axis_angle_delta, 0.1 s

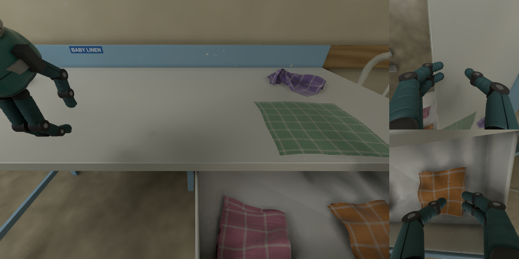R 367 -399 754, 13 10 -99, -1 -99 -11, 29, tips 0 -24 145, 12 22 146, -12 22 147. L 476 238 902, 43 0 -90, 90 0 43, 40, tips 0 29 146, 12 -28 146, -12 -27 146. Base. Head 0 34. Camera 197 0 1058, 83 0 -56, 0 -100 0

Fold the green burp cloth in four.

right position: 0.1 -0.2 2.1; rotation: -1.00 0.01 -0.02 2.0; gripper: 3.0; thumb: 0.0 0.0 0.0; index: 0.0 0.0 0.0; middle: 0.0 0.0 0.0
left position: 0.0 0.0 0.0; gripper: 3.9; thumb: 0.0 0.0 -0.1; index: 0.0 0.1 0.0; middle: 0.0 0.0 0.0
base: 0.0 0.0 0.0
head: 0.0 -0.1
